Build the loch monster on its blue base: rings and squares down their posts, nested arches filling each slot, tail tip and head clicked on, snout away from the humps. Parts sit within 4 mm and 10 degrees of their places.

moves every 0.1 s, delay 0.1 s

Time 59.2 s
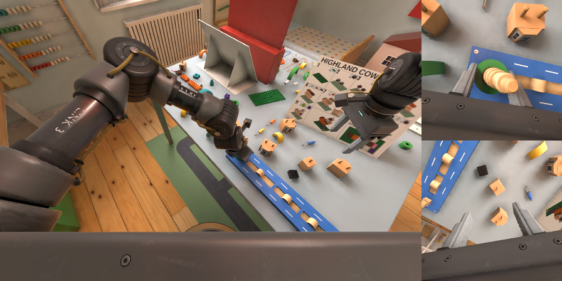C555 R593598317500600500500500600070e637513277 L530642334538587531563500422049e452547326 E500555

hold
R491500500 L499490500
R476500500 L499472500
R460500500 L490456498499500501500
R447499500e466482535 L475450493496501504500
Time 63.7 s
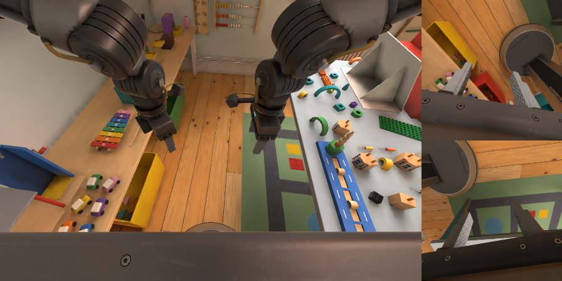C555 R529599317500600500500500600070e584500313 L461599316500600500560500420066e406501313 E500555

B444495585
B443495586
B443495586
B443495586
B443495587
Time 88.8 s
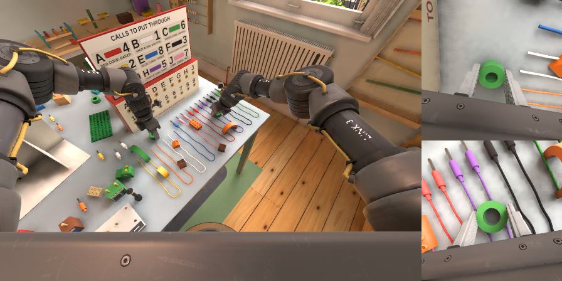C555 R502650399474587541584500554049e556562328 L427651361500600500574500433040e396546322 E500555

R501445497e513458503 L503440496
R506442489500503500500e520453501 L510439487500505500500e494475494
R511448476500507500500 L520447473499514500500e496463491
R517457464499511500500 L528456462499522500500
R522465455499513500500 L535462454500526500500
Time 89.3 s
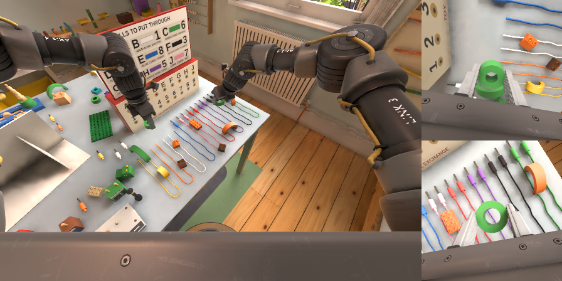C555 R505625393476587543587500549049e566543328 L433623354500600500565500424040e391530318 E500555

R525471449499515500500 L538468451500526500500
R524474448499515500500 L537470451499526500500
R524475448499515499500 L537470451499526500500
R524475448499515499500e512469490 L537470451499526500500
R525475447500516499500e505467490 L534473455499523500500
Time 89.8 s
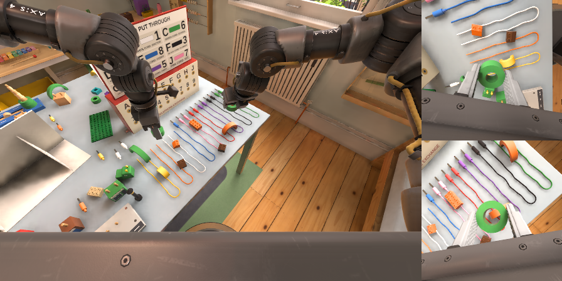C555 R517610368488587547597500525049e581528324 L451607330500600501525501403040e396514315 E500555

R524475447500516500500e497456486 L528478463499519500500
R522477452499514500500e490451483 L519485475499513499500
R518482462498511499500e486453482 L509493488499507499500
R512489475498508499500
R506496488499504499500
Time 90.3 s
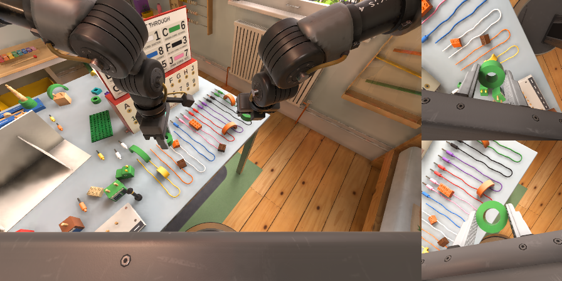C555 R527599346497587549600501504049e580507318 L461599317500600500502500400040e404505314 E500555

L501501501
hold
L501500500
hold
R499500500
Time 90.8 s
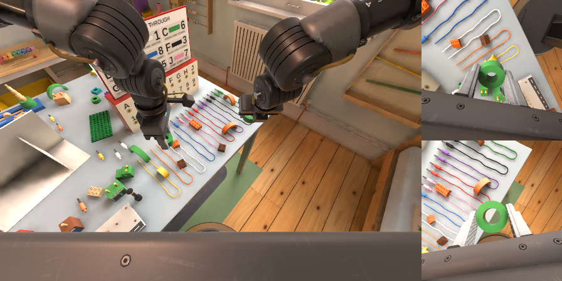C555 R529598343500587549600500501049e579504316 L461599316500600500501500400040e404505314 E500555

B499500498
B495500495
B489500491
B482500488
B476500485
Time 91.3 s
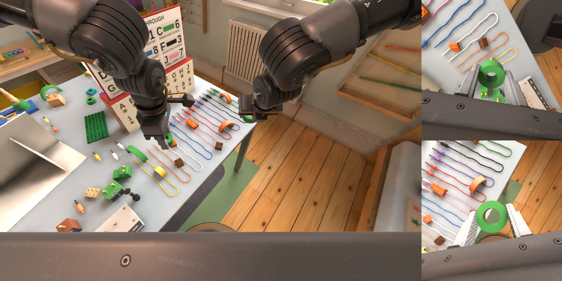C555 R529598343500588548600500500049e578504317 L461599316500600500501500400040e404505314 E500555

B470500482
B464500478
R501499499 B459500474
B454500467
B450500462
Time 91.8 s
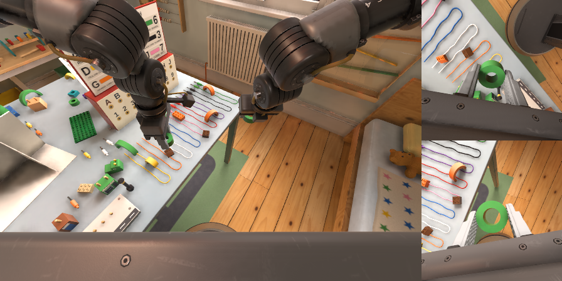C555 R529598343500587548600500500049e577504319 L461599316500600500501500400040e403505315 E500555

B444501456
R500499498 B441501451
B438501446
L500499499 B434502442
L500500500 B430502437
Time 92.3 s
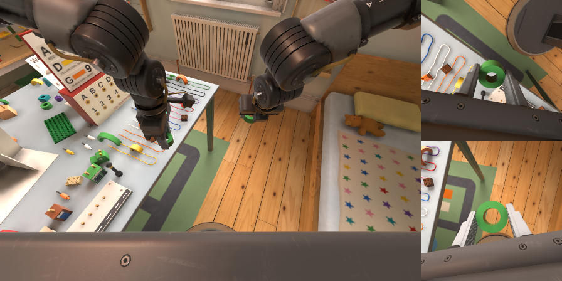C555 R529598343500587549600500501049e577504321 L461599316500600500501500400040e402505316 E500555

B428503435
B428503433
B426504431
R500500500 B425504431
B426504432
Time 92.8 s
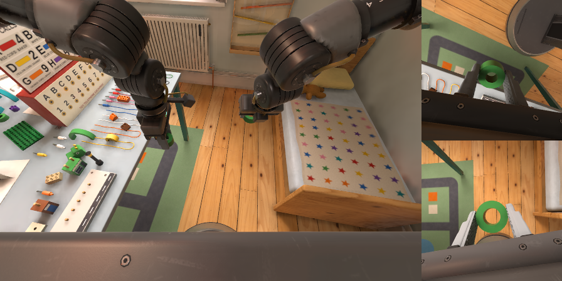C555 R529598343500587549600500501049e576504322 L461599316500600500501500400040e402505316 E500555

B426504432
R499499499 B428504433
B428504434
B429504436
B433504440
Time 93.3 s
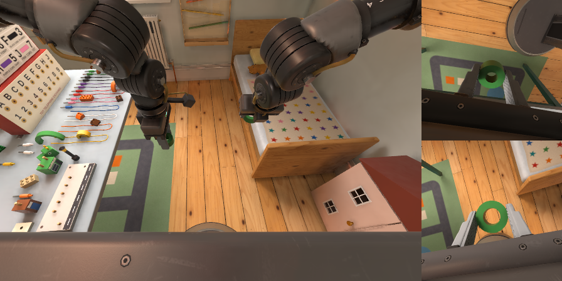C555 R529598343500587549600500501049e577504321 L461599316500600500501500400040e402505316 E500555

B436504442
B439503445
B443503450
R498500500 B448503453
B452502456
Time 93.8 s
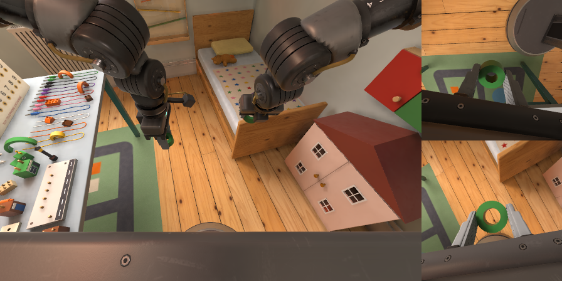C555 R529598343500587549600500501049e579504316 L461599317500600500501500400040e404505315 E500555

B457502463
B463502467
B468501471
L499500501 B474501479
B480501484
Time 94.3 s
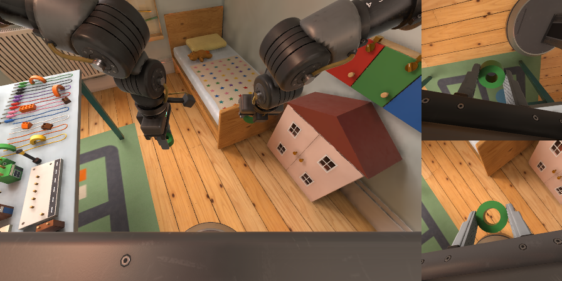C555 R529598343500587549600500501049e578504318 L461599317500600500501500400040e404505316 E500555

R498500502 B487501488
B493501493
R499501502 B496501498
B492501506
B484500517
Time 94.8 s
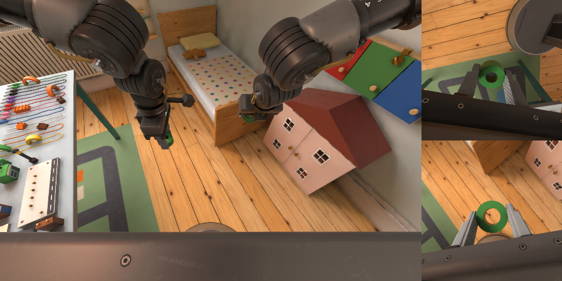C555 R529598343500587549600500501049e579504316 L461599316500600500501500400040e405505314 E500555

B474500529
R498497496 L498498495 B465499540
B457498550
B450497559
R499499499 L499500499 B444497564
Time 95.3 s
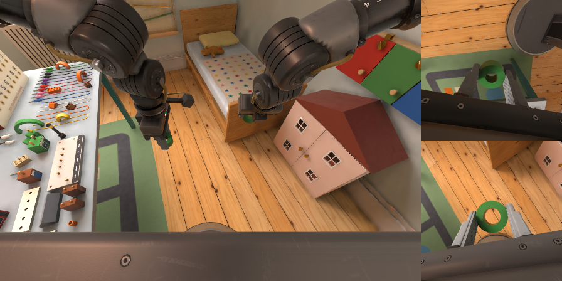C555 R528598343500587548600500501049e581504317 L461599316500600500501500400040e406505318 E500555

B438496569
B434495574
R500499498 B431495577
B428494578
B429494577
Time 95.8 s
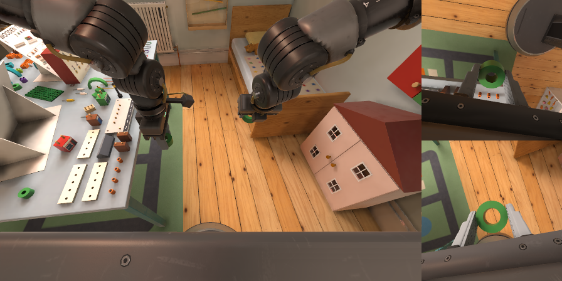C555 R528598343500587548600500500049e581504317 L461599316501600500501500400040e407505320 E500555

B430494575
L501499500 B431494571
L501499500500499501500 B434495568
B437495564
L501500500 B443496558
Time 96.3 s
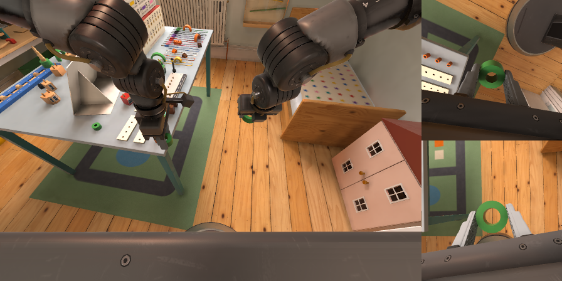C555 R528598343500587549600500500049e578504316 L461599316500600500502500400040e404505314 E500555

B450497551
R502501502 L502501502 B457497543
B465498536
B473498526
L501500501 B482498517
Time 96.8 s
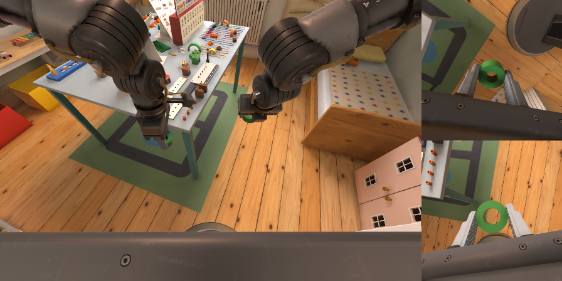C555 R529598344500587549600500500049e579504317 L461599316500600500502500400040e406505317 E500555

R502501501 L502500502500501500500 B491499508
B499499505
B506499511
B510499521
L498501500 B514499532
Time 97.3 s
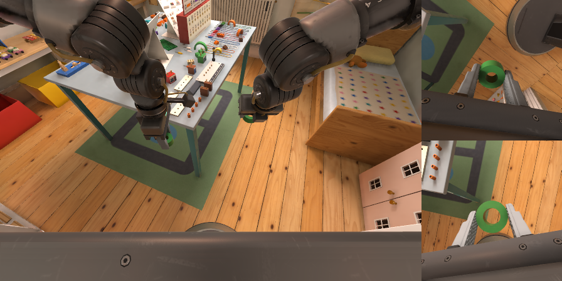C555 R529598343500587549600500501049e579504315 L461599316500600500501500400040e405505314 E500555

R497499500 B519500541
L498500500 B523500549
B527500557
R500501501 B531501565
B534502573
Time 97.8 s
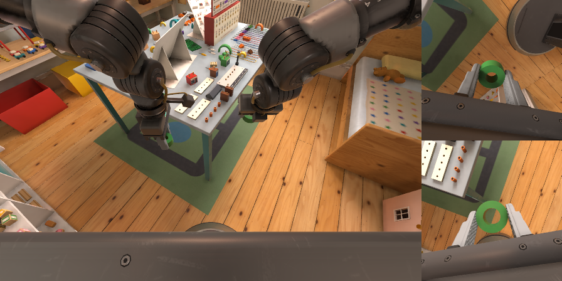C555 R529598343500587549600500501049e578504316 L461599316500600500501500400040e404505314 E500555

R498500500 L498500500 B536502579
B539503582
L499500499500499500500 B542503586
R499500500 B543504589
B543504590
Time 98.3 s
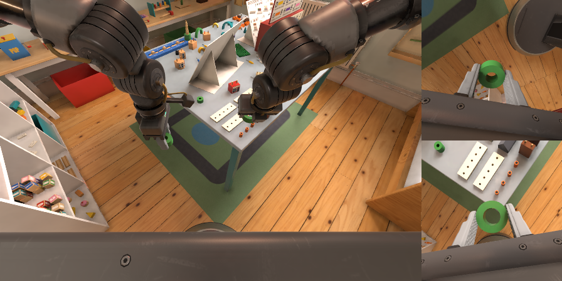C555 R528598343500587549600500501049e581504312 L461599316500600500502500400040e407505314 E500555

B545505591
B545505589
B544505587
L499500500 B543504582
B542504580
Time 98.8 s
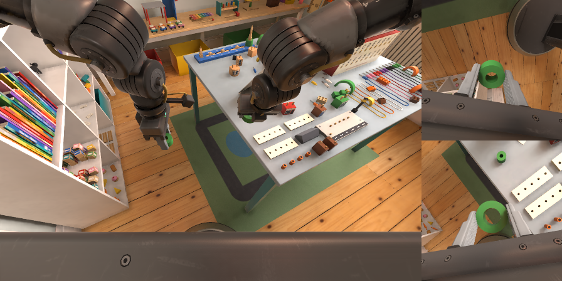C555 R528598343500588548600500501049e578504316 L461599316500600500502500400040e405505314 E500555

B540504575
R500499499 B538504571
B535503564
B531503558
L501499499 B528503551
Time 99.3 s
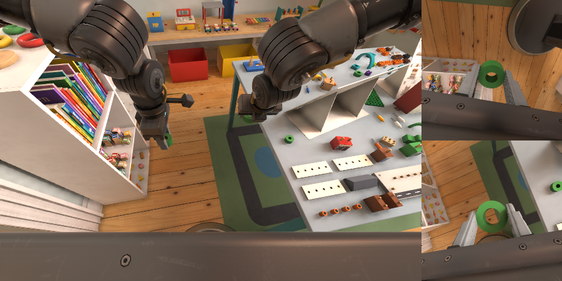C555 R528598343500588548600500500049e581504312 L461599316500600500502500400040e407505314 E500555

B524502543
L501500499 B520502534
R502500499 B515502527
L501499499500501500500 B511502520
L501499499 B506502512
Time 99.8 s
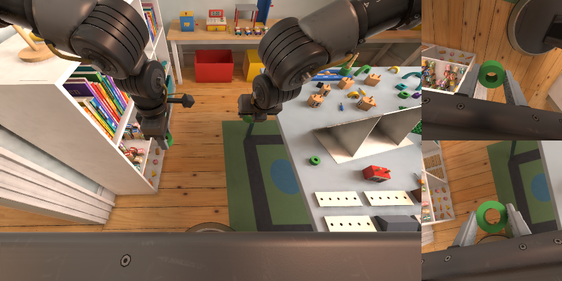C555 R529598343500587548600500500049e579504314 L461599316500600500502500400040e406505314 E500555

R501499498 Le501497499
hold
R501499499 L501499499
hold
hold
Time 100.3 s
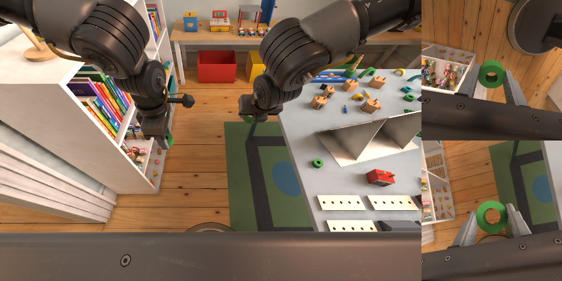C555 R529598343500587549600500501049e579504316 L461599316500600500501500400040e405504314 E500555

hold
hold
hold
hold
hold
B501500500
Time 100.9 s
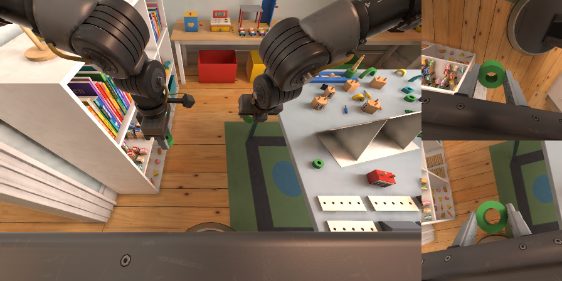C555 R529598343500587549600500501049e579504316 L461599316500600500501500400040e405504314 E500555

B503500500
B507500500
B512500499
B517500496
B522500494
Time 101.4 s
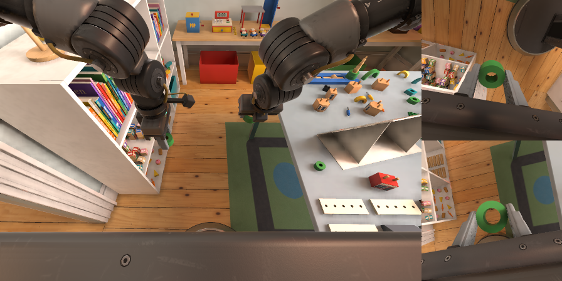C555 R529598343500587549600500501049e578504317 L461599317500600500501500400040e405504315 E500555

B526500494
B530499493
B534499492
B538499493
B542499494
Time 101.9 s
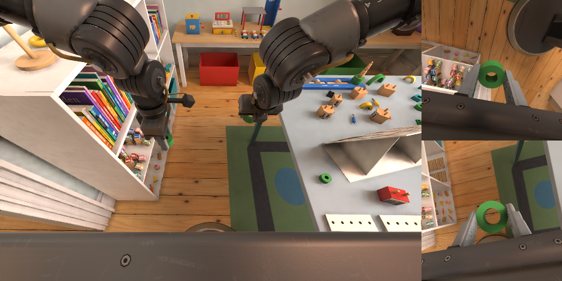C555 R529598343500587549600500501049e579504316 L461599316500600500501500400040e405504314 E500555

B546499494
B549498495
B553498496
B556498498
B560499500
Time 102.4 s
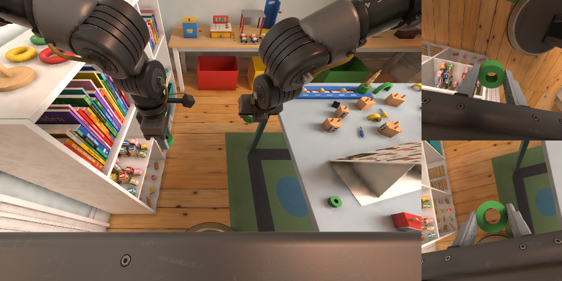C555 R529598343500587549600500500049e579504319 L461599316500600500501500400040e405504317 E500555

B562499501
B564499500
B567499500
B569499501
B571499502
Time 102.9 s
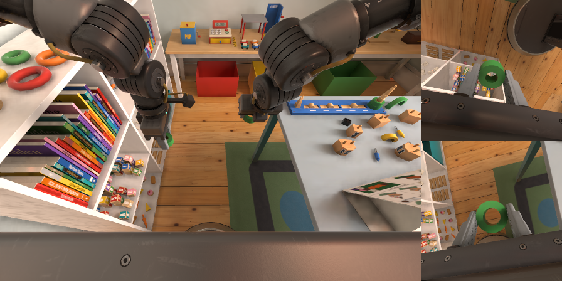C555 R529598343500587549600500500049e579504316 L461599316500600500501500400040e405504314 E500555

B572499502
B574499502
B575499502
B576500502
B576500502
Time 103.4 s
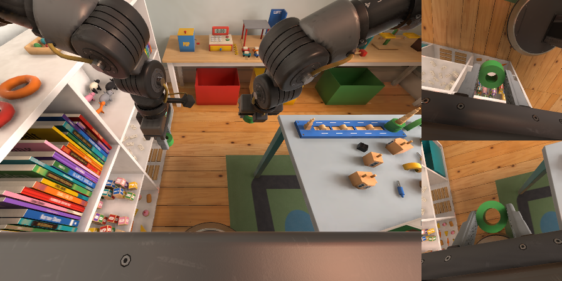C555 R529598343500587549600500501049e579504316 L461599316500600500501500400040e405504314 E500555

B578500500
B577499499
B577500500
B576500501
B576500501
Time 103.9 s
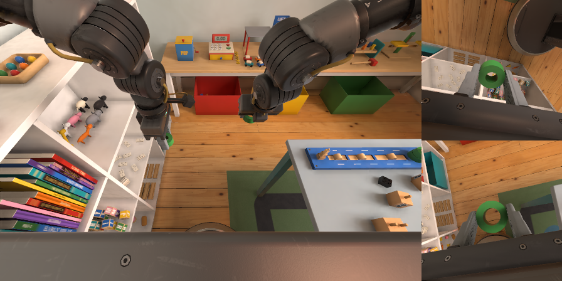C555 R529598343500587549600500501049e579504316 L461599316500600500501500400040e405504314 E500555

B575500499
B574500500
B571500500
B570500500
B568500500
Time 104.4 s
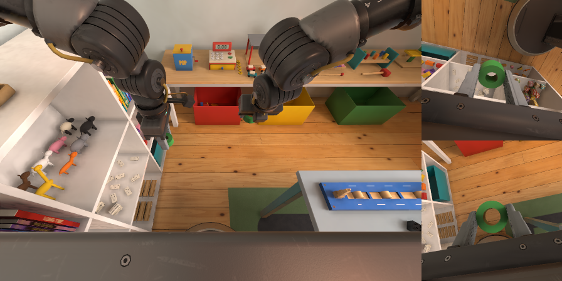C555 R529598343500587548600500501049e579504316 L461599316500600500501500400040e405504314 E500555

B566500499
B563500499
B561500500
B557500500
B554500500
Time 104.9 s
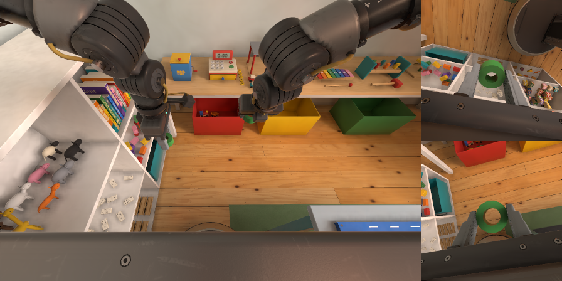C555 R529598343500587548600500501049e579504316 L461599316500600500501500400040e405504314 E500555

B552500500
B547500500
B543500499
B539500499
B535500500
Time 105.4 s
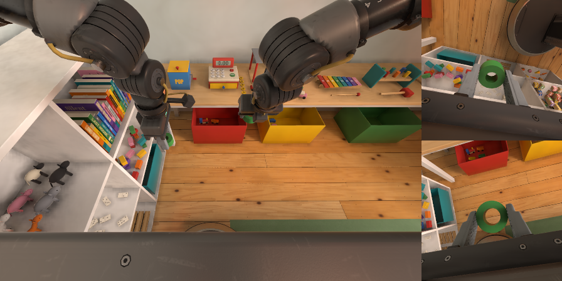C555 R529598343500587548600500501049e579504315 L461599316500600500501500400040e405504313 E500555

B532500500
B527500500
B522500500
B518500500
B514500500
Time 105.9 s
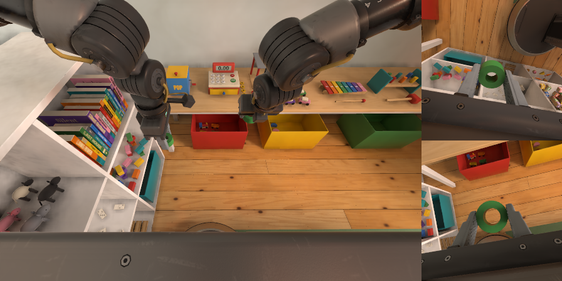C555 R529598343500588548600500501049e579504315 L461599316500600500501500400040e405504313 E500555

B509500499
B505500499
B503500498
B504500494
B507500489
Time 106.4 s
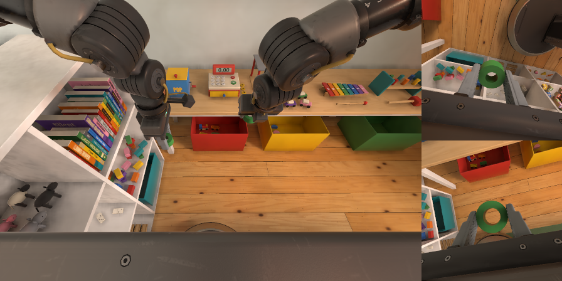C555 R529598343500587549600500501049e579504316 L461599316500600500501500400040e405504314 E500555

B511499484
B515499480
B519499475
R501500500 B523499471
R501500500 B526499467
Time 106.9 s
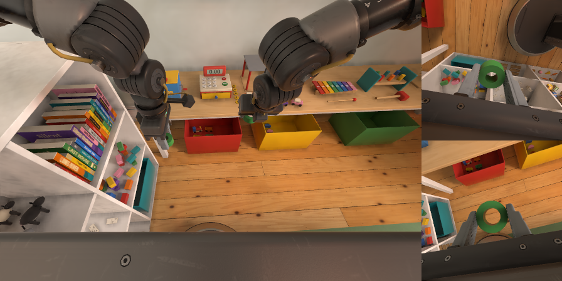C555 R529598343500587549600500501049e579504316 L461599316500600500501500400040e405504314 E500555

L501500501 B530499462
B533498457
B536498453
B539498449
R501500500 B542498446
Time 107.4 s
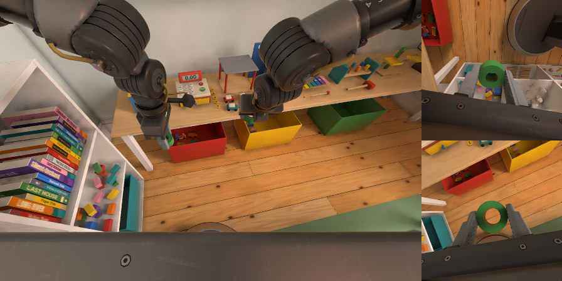C555 R529598343500587549600500500049e579504316 L462599317500600500501500400040e405504314 E500555

B546497440
B548497437
L502500500 B551497432
B553496431
B556496425
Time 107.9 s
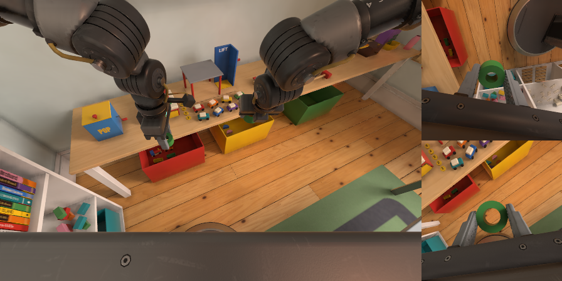C555 R529598343500587549600500501049e579504316 L462599316500600500501500400040e405504314 E500555

B557496425
B558496424
R501500499 B561495420
B562495417
B563495417
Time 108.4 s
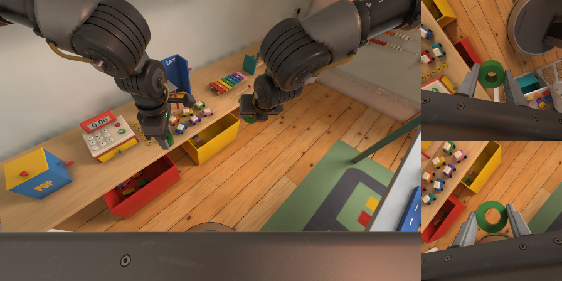C555 R529598343500587549600500501049e583504317 L462599316500600500501500400040e409504321 E500555

B564494416
R501499499 B566494413
B565494415
B566494414
B565494415
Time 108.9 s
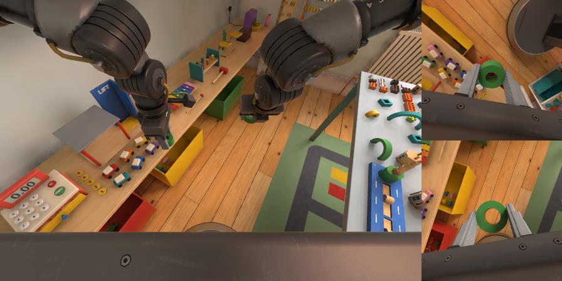C555 R529598343500587549600500500049e580504316 L462599316500600500501500400040e406504314 E500555

B565494416
B565494416
B566494416
B564494418
B563495419
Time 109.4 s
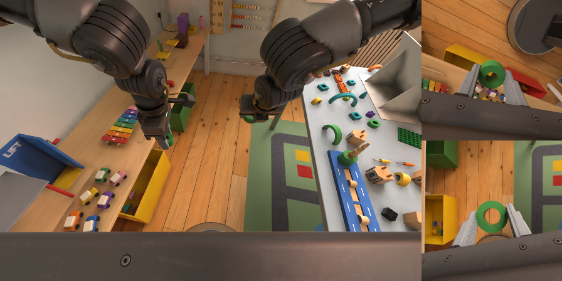C555 R529598343500587549600500501049e583504317 L462599316500600500501500400040e409504321 E500555

L501499499 B562495421
B560495424
B559495425
B557496429
B554496433
